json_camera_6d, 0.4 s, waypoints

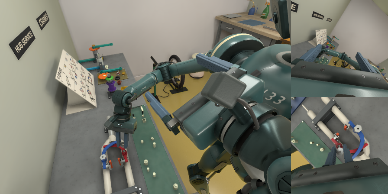R -99 203 669, -4 95 31, -97 -11 21, 22. L 59 -33 288, -43 -50 75, 80 -60 6, 110. Base. Camera 1518, -5 -77 -63
{"right": {"position": [-0.099, 0.203, 0.669], "rotation": [-0.238, 0.295, -0.925, -0.970, -0.114, 0.213], "gripper": 0.022}, "left": {"position": [0.059, -0.033, 0.288], "rotation": [-0.422, -0.627, -0.655, 0.799, -0.598, 0.058], "gripper": 0.110}, "base": [0.000, 0.000, 0.000]}

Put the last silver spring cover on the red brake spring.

{"right": {"position": [-0.097, 0.226, 0.670], "rotation": [-0.230, 0.296, -0.927, -0.972, -0.108, 0.206], "gripper": 0.018}, "left": {"position": [0.059, -0.033, 0.288], "rotation": [-0.422, -0.627, -0.655, 0.799, -0.598, 0.058], "gripper": 0.110}, "base": [0.000, 0.000, 0.000]}
